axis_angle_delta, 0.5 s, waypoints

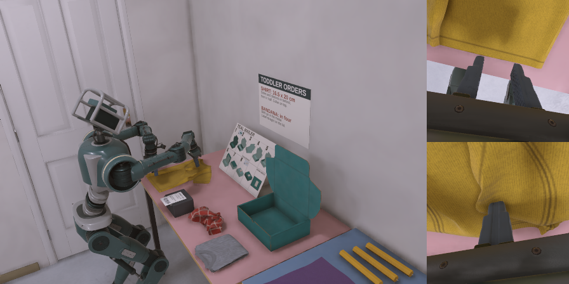R 577 60 24, 18 -1 -98, 2 100 -1, 0. L 287 33 85, 0 0 -100, -1 -100 0, 38. Base. Camera -291 -1728 1055, 44 80 -41, 85 -51 -8

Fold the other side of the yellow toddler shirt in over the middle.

right position: -0.2 -2.5 0.0; rotation: 0.16 0.99 0.03 1.6
left position: -0.1 -1.9 -0.5
base: 0.0 0.0 0.0
